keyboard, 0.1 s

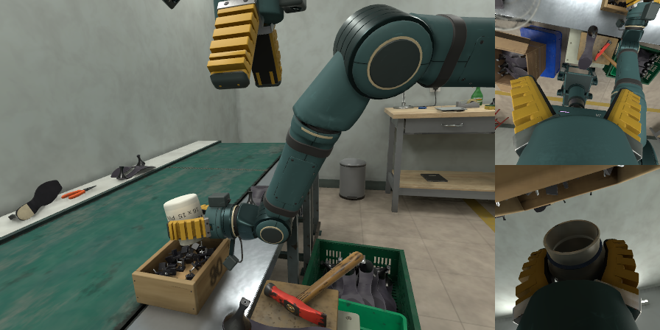R -153 261 562, -97 5 24, -25 -9 -97, 67. L 6 -3 323, 0 100 0, 32 0 95, 87. Camera 400, -2 25 97, 100 6 0

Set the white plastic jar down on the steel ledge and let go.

R> k4 e1 j1 x13
